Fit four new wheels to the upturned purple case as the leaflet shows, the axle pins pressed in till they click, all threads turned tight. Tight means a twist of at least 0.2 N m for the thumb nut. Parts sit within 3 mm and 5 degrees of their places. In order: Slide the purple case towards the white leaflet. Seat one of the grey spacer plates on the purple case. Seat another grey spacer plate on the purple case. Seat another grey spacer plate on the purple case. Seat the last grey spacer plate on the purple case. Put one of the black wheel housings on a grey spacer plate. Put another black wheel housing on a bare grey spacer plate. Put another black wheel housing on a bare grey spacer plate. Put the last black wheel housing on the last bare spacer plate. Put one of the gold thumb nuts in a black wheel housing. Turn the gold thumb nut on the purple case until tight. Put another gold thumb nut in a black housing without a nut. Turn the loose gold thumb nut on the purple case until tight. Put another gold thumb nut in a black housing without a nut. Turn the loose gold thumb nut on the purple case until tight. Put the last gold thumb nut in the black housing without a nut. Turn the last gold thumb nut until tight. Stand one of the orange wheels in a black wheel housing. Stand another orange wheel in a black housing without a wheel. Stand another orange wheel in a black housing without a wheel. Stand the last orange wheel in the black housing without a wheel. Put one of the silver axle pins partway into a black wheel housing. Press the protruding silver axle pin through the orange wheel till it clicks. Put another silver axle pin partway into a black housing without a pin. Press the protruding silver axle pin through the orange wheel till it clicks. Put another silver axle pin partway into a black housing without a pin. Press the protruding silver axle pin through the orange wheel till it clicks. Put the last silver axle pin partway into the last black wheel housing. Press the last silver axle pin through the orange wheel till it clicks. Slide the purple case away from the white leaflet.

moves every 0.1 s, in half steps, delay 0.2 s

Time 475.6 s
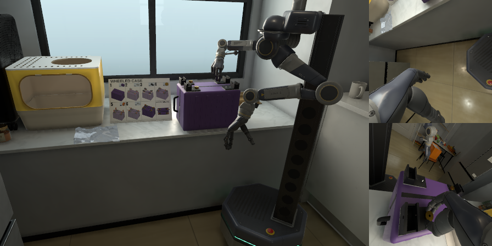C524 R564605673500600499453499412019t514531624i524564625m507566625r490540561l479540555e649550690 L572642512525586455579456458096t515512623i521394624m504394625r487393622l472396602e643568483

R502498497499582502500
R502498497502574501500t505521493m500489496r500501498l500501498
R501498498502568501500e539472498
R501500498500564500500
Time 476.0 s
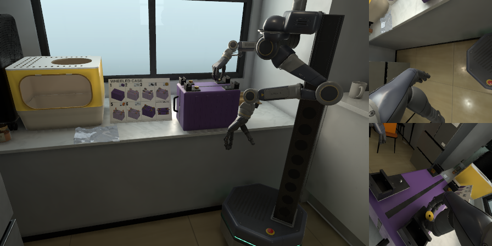C524 R564605673499600499408499460019t514531624i524564625m506565625r490541558l479541553e664550688 L572642512525586455579456458096t515512623i521394624m504394625r487393622l472396602e643568483

R504500498500560500500t504520493r499501499l500501499
R504500498500558500500
R502500497498560499500
R502500497498564499500t503519494r500501499
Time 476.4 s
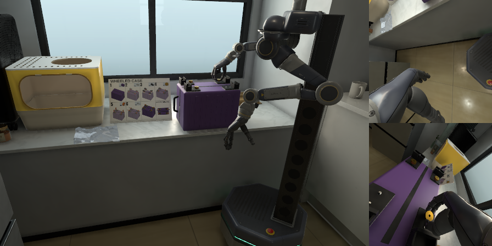C524 R564605673499600500400499504019t515531624i524564625m506565625r490541557l478542551e668545688 L572642512525586455579456458096t515512623i521394624m504394625r487393622l472396602e643568483

R502500497500568500500
R502500497501576498500
R501500498501582498500
R501500498501586498500e420544496
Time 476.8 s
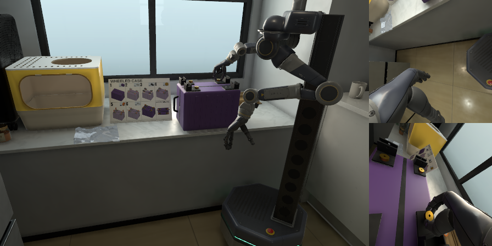C524 R564605672498600500412499548019t514531624i524564625m506566625r490542556l478542551e663553687 L572642512525586455579456458096t515512623i521394624m504394625r487393622l472396602e643568483

R501500498501584498500t504519494i498491497m500490496r500501499
R503500499501568498500t504518494
R504500498501546498500e446516493
R504500498501524498500m499490496
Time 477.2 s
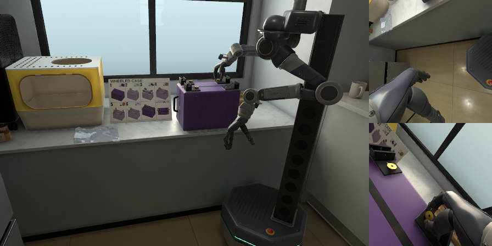C524 R564605672498600501453498588019t515531624i523564625m506565625r490543556l478542551e647562686 L572642512525586455579456458096t515512623i521394624m504394625r487393622l472396602e643568483

hold
Rt502520493i499490497m499489496
hold
Rt501516495i499492498m500492497
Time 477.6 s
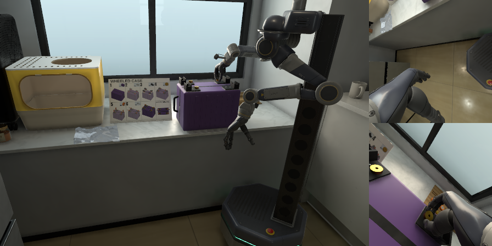C524 R564605672499600502462498593019t516531624i524565625m505565625r490543556l478542551e643562685 L572642512525586456579456458096t515512623i521394624m504394625r487393622l472396602e643568483

R503498499t500505499i499497499m500497499
R503498499498498499500t500499500i499501500m500501500
R503498499500490500500t500498500i499502500m500502500
R503496499500478500500t500497500i500503500m500503500
R503496499500454500500i500502500e550478510
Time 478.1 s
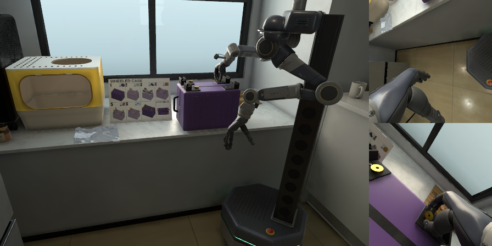C524 R564604672499600501457498590024t516529624i523567625m506567625r490543556l478542551e644562685 L572642512525586456579456458096t515512623i521394624m504394625r487393622l472396602e643568483

R503496499500432500500
R503496499500416500500t500498500i500499500r500498502l500499502e585460507
R501494498499410502500r500499504l501498503
R501492498499412502500t499498500i501500500m501500500r500497505l501498505e562440506
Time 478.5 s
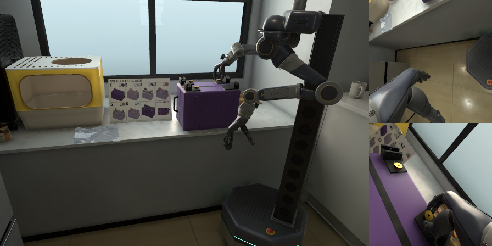C524 R564604672500600501423499563027t516527624i523568625m506569625r490542556l478541552e658556687 L572642512525586455579456458096t515512623i521394624m504394625r487393622l472396602e643568483

R498492499499416502500i500501500r500499506
R498494499499424502500l500500503
R499494502499430502500r500500502l500500502
R499496502499430502500r500500502l500500502
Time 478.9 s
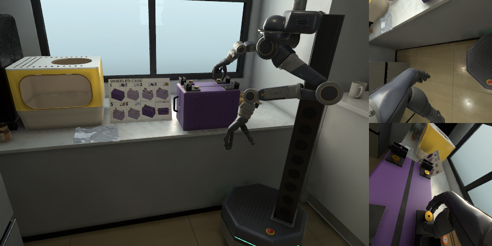C524 R564603672500600500400500500029t515525624i524569625m506569625r490540563l479540557e666544689 L572642512525586455579456458096t515512623i521394624m504394625r487393622l472396602e643568483

R499496502499430502500
R500500500499424502500r500500502l500500501
R501502498499414502500l500500501
R501504498500408500500
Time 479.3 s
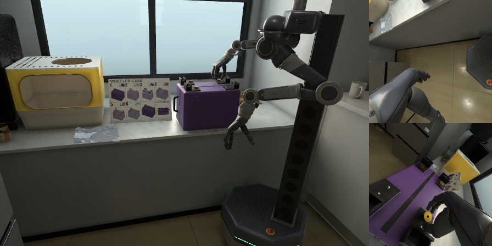C524 R564603673499600499411499454029t515525624i524569625m507569625r490540565l478539559e663546689 L572642512525586456579456458096t515512623i521394624m504394625r487393622l472396602e643568483

R501504498500406500500e418502508
R501504498500406500500
R500500500502406501500
R500500500502408501500e402478496
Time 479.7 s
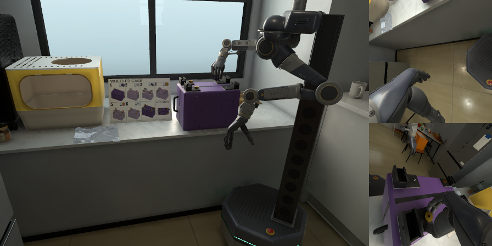C524 R564604673500600498461498408029t515525624i524569625m507569625r490540566l478539559e647549690 L572642512525586455579456458096t515512623i521394624m504394625r487393622l472396602e643568483

R501498498501410498500
R501498498501424498500
R501498498503444499500
R500500500502470501500
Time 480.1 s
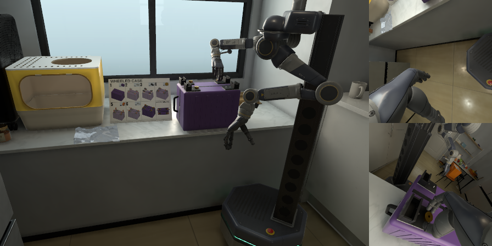C524 R564604673501600498525498403029t515525624i524569625m507569625r490540566l478539559e627545688 L572642512525586455579456458096t515512623i521394624m504394625r487393622l472396602e643568483

hold
R503500499
R503498499501500498500
hold
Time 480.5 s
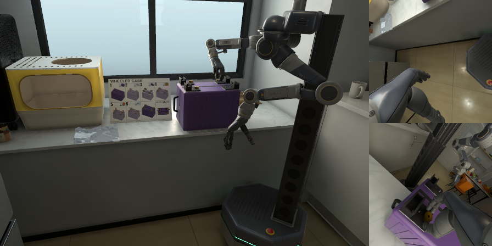C524 R564604673501600498537498407029t515525624i524569625m507569625r490540566l478539559e624545687 L572642512525586456579456458096t515512623i521394624m504394625r487393622l472396602e643568483

hold
R501502498t500502500i500498500m500498500
R501502498500504500500t500505500i500496500m500495500
R502502497500514500500i500496500e510500504
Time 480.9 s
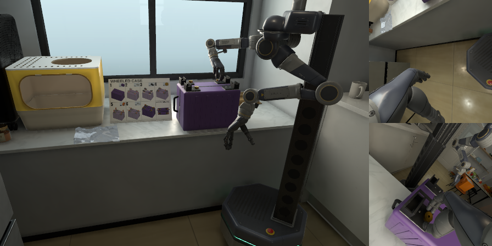C524 R564604673501600499538498407028t515525624i524569625m507568625r490540566l478539559e624545687 L572642512525586455579456458096t515512623i521394624m504394625r487393622l472396602e643568483

R501502498500528500500t500501500i500498500m500499500
R501502498502546501500t501507498i500498499m500497498r500500499l501500499
R503500499502562501500t502516495i499494498m499493497r500500497l501500497e563514513
R504498498499570502500t502521493i499491497m499491496
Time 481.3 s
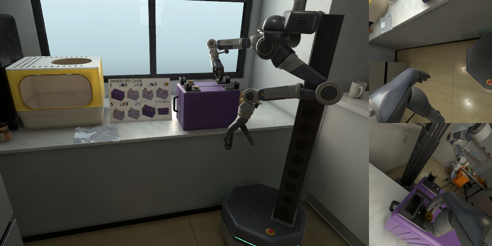C524 R564605673501600499517499402022t515528624i524565625m507565625r490540566l479539559e629546688 L572642512525586456579456458096t515512623i521394624m504394625r487393622l472396602e643568483

R504498498499574502500r500500497l500500497e577514508
R502498497499574502500t503520493i499490497m500490496r500500497l500500498
R502498497500574500500l500501498e575510499
R502498497500574500500r500500497l501501498
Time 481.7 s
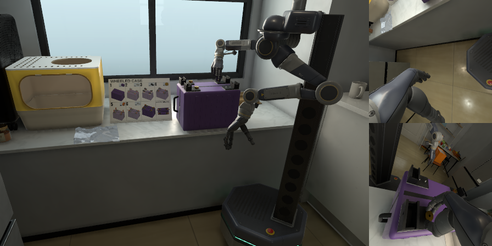C524 R564605673500600499464499407019t514531623i524564624m506565624r490540562l479540555e645549690 L572642512525586455579456458096t515512623i521394624m504394625r487393622l472396602e643567483

R502498497499574502500t504519494l500501498e571498495
R502498497499574502500r500501497l500501498
R502498497500572500500
R502498497502570501500e539470498
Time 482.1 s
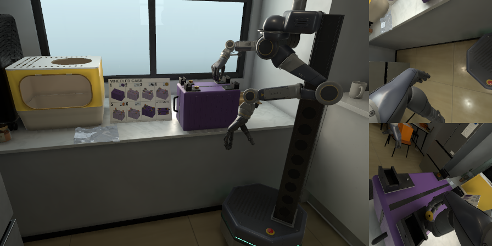C524 R564605673499600498420498440018t514531624i524564624m506564624r490540559l479541553e660549689 L572642512525586455579456458096t515512623i521394624m504394625r487393622l472396602e643568483

R502498497502568501500r499501499l500501498
R502498497500564500500
R503498495500562500500
R503500495500564500500r500501499
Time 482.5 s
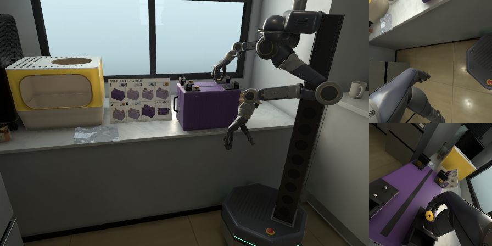C524 R564605673499600499400499492018t514531624i524564625m506565624r490542557l478542551e667542689 L572642512525586455579456458096t515512623i521394624m504394625r487393622l472396602e643568483

R502500497500566500500
R500498496501568498500
R500498496501572498500
R500498496500574500500e445548497
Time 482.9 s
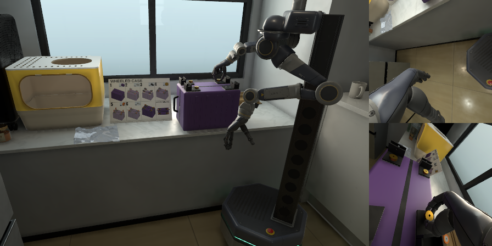C524 R564605673499600500409499541018t514531624i524564625m506565625r490542556l478542551e665547689 L572642512525586455579456458096t515512623i521394624m504394625r487393622l472396602e643568483

R502498497501576498500
R502498497501576498500t505519493i498490497r500501500
R499500497501572498500e418532492
R499498497501556498500
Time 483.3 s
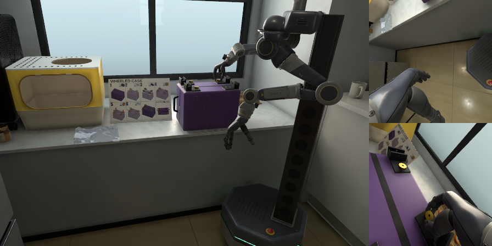C524 R564605672498600500439499579018t515531624i524564625m506565625r490542556l478542551e652557688 L572642512525586455579456458096t515512623i521394624m504394625r487393622l472396602e643568483

R502498497501540498500
R502498497501522498500
hold
hold
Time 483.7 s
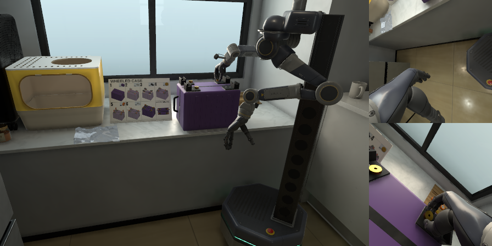C524 R564605672498600501466499594018t516531623i524564625m506565624r490543556l478542551e642561686 L572642512525586455579456458096t515512623i521394624m504394625r487393622l472396602e643568483

Rt502514496i498492498m500493498
R501498498501496498500t501505499i499497499m500497499
R501496498501488498500t500499500i500501500m500501500
R501496498500478500500t500498500i500502500m500502500
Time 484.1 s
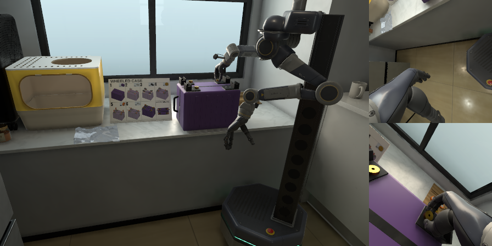C524 R564605672499600501465499594019t516531624i524565625m506565625r490543556l478542551e642561686 L572642512525586455579456458096t515512623i521394624m504394625r487393622l472396602e643568483

R501496498500452500500t500498500i500502500m500503500e552476511
R503496499500426500500
R503496499500412500500e591454509
R503494499500408500500m500499500
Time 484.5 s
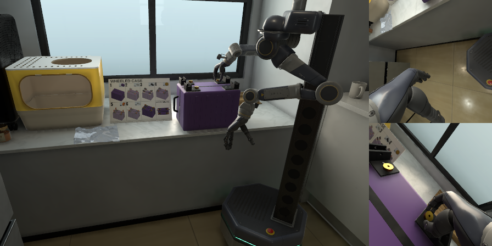C524 R564604672499600501435499576025t516528624i524567625m506568625r490543556l478542551e652556688 L572642512525586456579456458096t515512623i521394624m504394625r487393622l472396602e643568483

R503494499499412502500t500498500r500499501l500499501
R500494500499420502500
R500494500499426502500
R499494502499432502500
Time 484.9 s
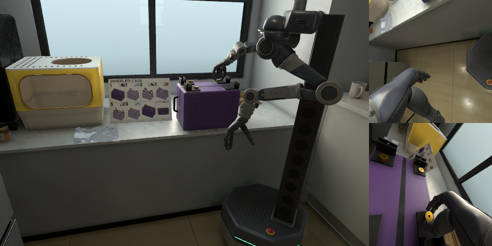C524 R564604672499600500402499522026t516527624i524568625m506568625r490542557l478541551e665545689 L572642512525586455579456458096t515512623i521394624m504394625r487393622l472396602e643568483

R501496503499436502500
R501498503500434500500m500501500r500499504l500500502
R500500500500424500500t499499500i500501500l501499503e475546499
R501500498499414502500l501497504
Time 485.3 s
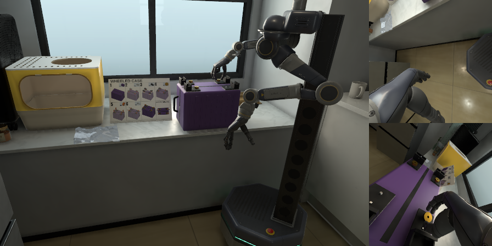C524 R564603673500600500404499472026t516526624i524568625m506567625r490542558l478541552e665542689 L572642512525586456579456458096t515512623i521394624m504394625r487393622l472396602e643568483

R501502498499408502500r500500502l501499505
R503504499500404500500r500500502e419510506
R501504498501402498500r500500502l500501503
R500502500500402500500r500500502l500500502e398486501
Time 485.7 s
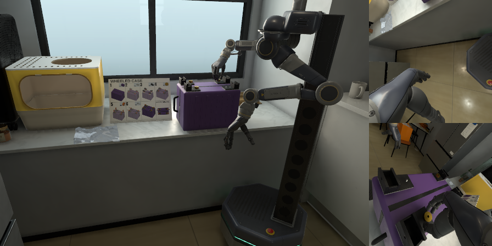C524 R564604673500600498443498418028t515525624i524569625m506568625r490541562l479539557e652549690 L572642512525586455579456458096t515512623i521394624m504394625r487393622l472396602e643568483

R500502500500404500500r500500502
R500498500502406501500r500500502e401478489
R499498497503422499500
R501498498503444499500r500499501
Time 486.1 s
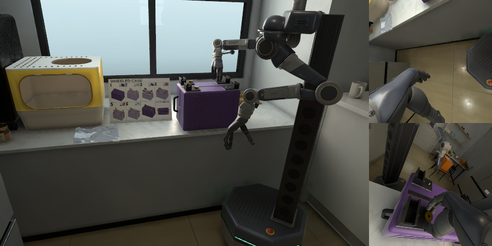C524 R564604673500600498511498401028t515525624i524569625m506568625r490541565l478539559e631546689 L572642512525586455579456458096t515512623i521394624m504394625r487393622l472396602e643568483

R503500499501468498500r500499501
hold
hold
R501500498502502501500t500501500i500498500m500498500
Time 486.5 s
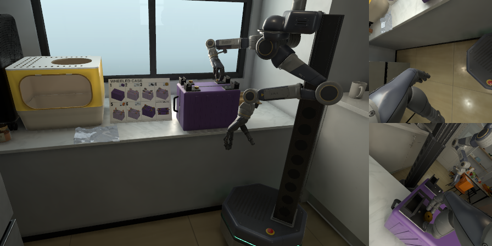C524 R564604673501600498538498407028t515525624i524569625m506568625r490540566l479539559e623545687 L572642512525586456579456458096t515512623i521394624m504394625r487393622l472396602e643568483

R501500498502504501500t500503500i500496500m500495500
R501502498500514500500
R501502498500528500500t500503500i500496500e526502507
R503500499500546500500t500498500i499500500m500499500
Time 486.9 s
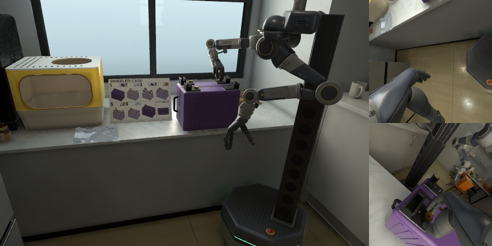C524 R564605673501600499533499406023t515527624i524565625m506565625r490540566l479539559e625545687 L572642512525586456579456458096t515512623i521394624m504394625r487393622l472396602e643568483

R504500500500562500500t501507498i499497499m500496498r500500499l500500499
R503500499499570502500t502516496i499494498m500492497r500500497l500500497e575514511
R503498499500574500500t502522493i499490497m499489495l501500497
R501498498500574500500t502520494r500500497
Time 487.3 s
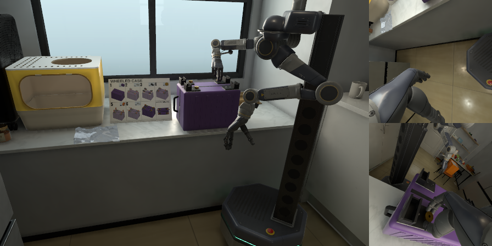C524 R564605673501600498491498400021t515529623i523564625m506565625r490540565l478539558e637547690 L572642512525586456579456458096t515512623i521394624m504394625r487393622l472396602e643568483

R501498498502574501500i498490497m499487495r500500497l501501498e578510499
R501498498502574501500t501512497i499494499m500491497l501500498
R501498498499574502500t500514496i499493498m500490497r500500497l500500498e571496495
R503498499499574502500t501516495i499492498m500489496r500500497l500500498
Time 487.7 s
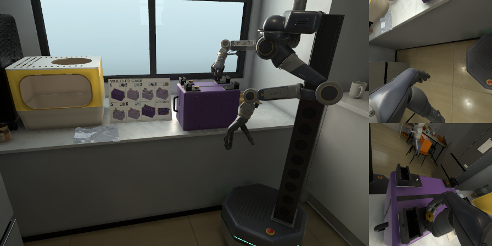C524 R564605673500600499440499420019t515530624i523563625m506564625r490540561l479540555e653550690 L572642512525586455579456458096t515512623i521394624m504394625r487393622l472396602e643568483

R503500499500572500500t500513496i499494498m500491497l500500498
R503500499500570500500t501514496i499493498m500490496r500501498l500501498e539472498
R503500499500568500500t501516495m500489496l500501498
R503500499501564498500t501518494i498491497m500488495r499501499
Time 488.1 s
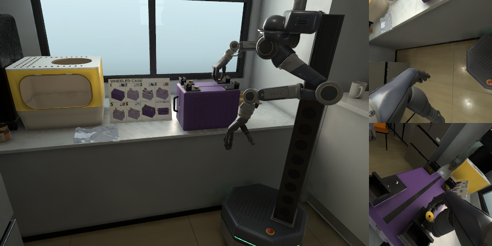C524 R564605672499600499405499469019t515530624i524563625m506565625r491540558l479540552e665546689 L572642512525586456579456458096t515512623i521394624m504394625r487393622l472396602e643568483

R503500499501562498500i498492497r499501499l500501499
R504500498501564498500m499488495
R504500498500566500500t502517495r500501499
R503500499500568500500t502518495m499487495r500502499
